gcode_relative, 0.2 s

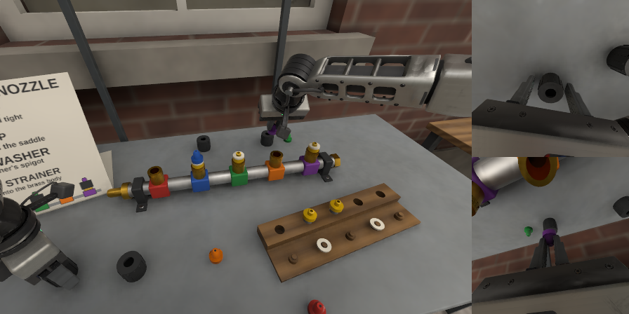R 623 -154 931, 53 0 -85, 0 100 0, 15. L 302 304 840, 0 0 -100, -59 -81 0, 60. Base. Camera 124 -6 1247, 76 -6 -65, -8 -100 0

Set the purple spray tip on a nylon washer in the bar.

T1 G91 G1 X-25.5 Y-22.8 Z20.6 A0.0 B0.0 C0.0 S9.8
